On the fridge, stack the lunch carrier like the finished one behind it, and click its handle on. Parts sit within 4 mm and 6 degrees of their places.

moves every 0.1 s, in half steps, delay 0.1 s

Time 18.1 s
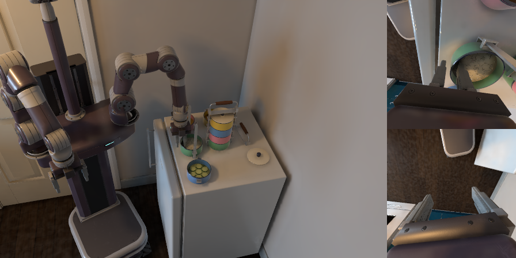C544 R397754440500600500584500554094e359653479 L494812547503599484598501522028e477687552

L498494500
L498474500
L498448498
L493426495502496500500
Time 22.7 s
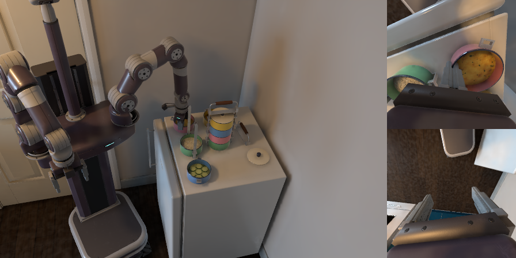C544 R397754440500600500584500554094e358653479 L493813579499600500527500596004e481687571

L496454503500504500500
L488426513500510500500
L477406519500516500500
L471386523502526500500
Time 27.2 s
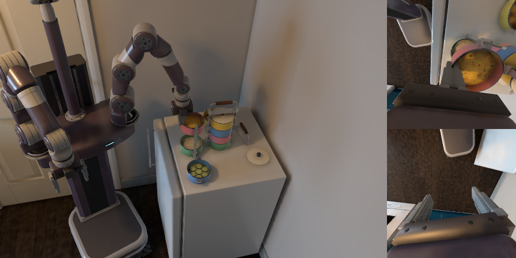C544 R397754440500600500584500554094e359653479 L494777547499600501597501522004e458658542

L496588500
L496580500
L496568500
L498548500
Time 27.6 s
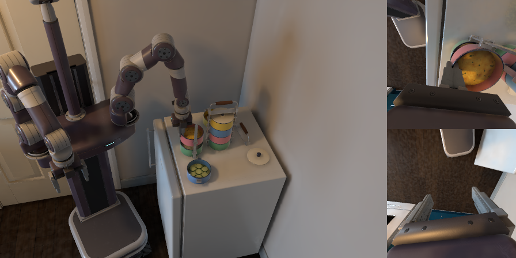C544 R397754440500600500584500554094e359653479 L494793547499600500597501522004e475669545

L498526500
L498508500
hold
hold
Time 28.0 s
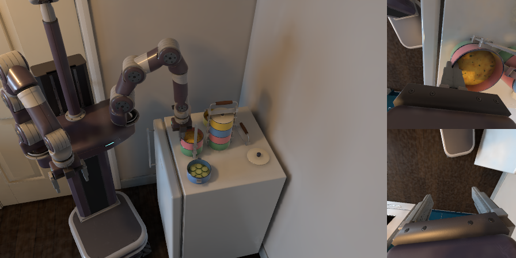C544 R397754440500600500584500554094e359653479 L494800547500600500597500522004e480675545

hold
L496504500500500500527
hold
L496500500
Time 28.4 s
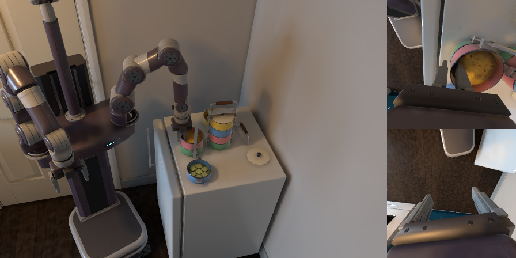C544 R397754440500600500584500554094e359653479 L494801547500600500597500522031e480675545

hold
L498486500
L498464500
L495450495
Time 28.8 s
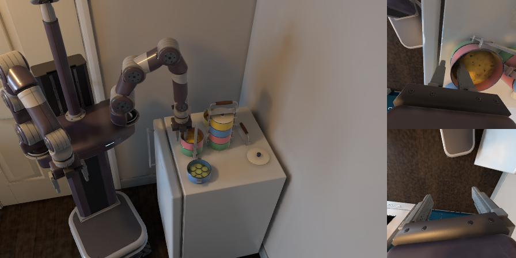C544 R397754440500600500584500554094e359653479 L494800547500600500597500522031e480674545

L489450489
L484462470500506502500
L477476443500510502500
L482494417500514500500
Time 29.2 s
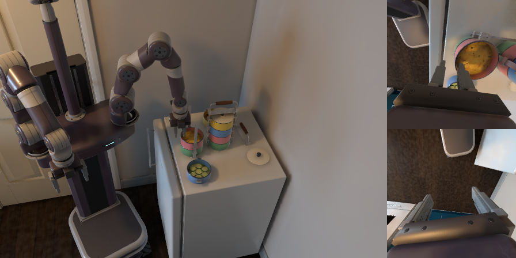C544 R397754440500600500584500554094e359653479 L491790543500600501598500520031e472667542

L497510397500516500500
L520522390498518502500
L542532392498518502500
L552538408498516500500
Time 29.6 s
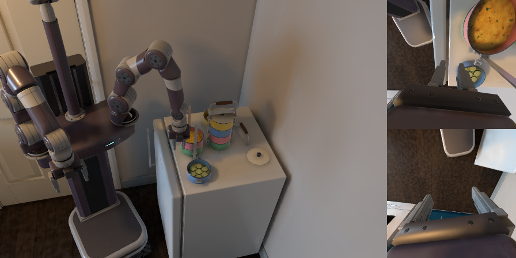C544 R397754440500600500584500554094e359653479 L493793522499600501600501508031e472668529

L549540428496514500500
L534538452496508500500
L517534478
L505526493
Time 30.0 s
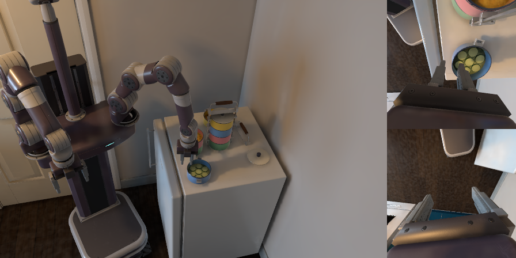C544 R397754439500600500584500554094e359653479 L502801508499600501600501500031e480677518

hold
L498502500
hold
hold
L500518502500502498500
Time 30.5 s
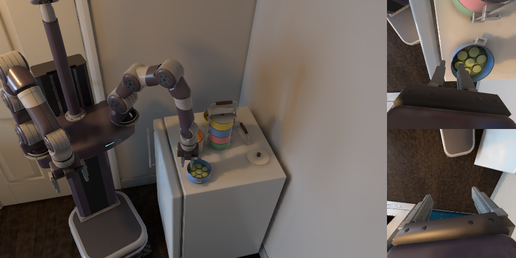C544 R397754440500600500584500554094e359653479 L502804508499600500600501500031e482680516

L500538502500504498500
Re500502500 L500544502e532536488
L500536502
L498520502
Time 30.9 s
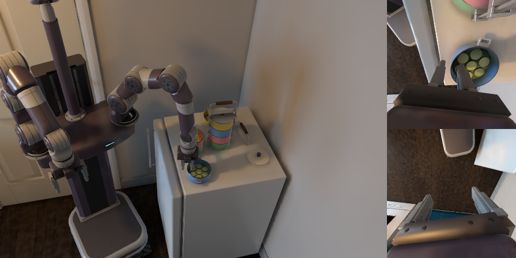C544 R397754440500600500584500554094e358653479 L502810508500600500600500498031e486685515

hold
hold
L498496500500500500469
L498498500
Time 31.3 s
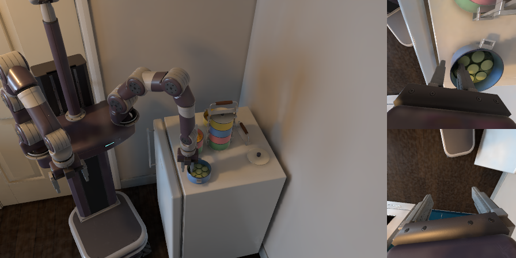C544 R397754439500600500584500554094e358653479 L502813508500600500600500498031e488688514

hold
hold
hold
hold
L498476500
